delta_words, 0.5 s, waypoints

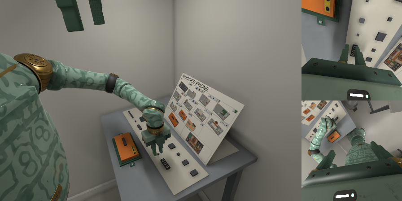R -106 6 298, 0 100 0, 1 0 -100, 110. L -16 535 481, 0 100 -1, 91 1 42, 19. Base. Camera 603, -4 50 87, 100 8 0

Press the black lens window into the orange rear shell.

R right 0 L right 33 down 1 near 21 ccw 1 B500500500
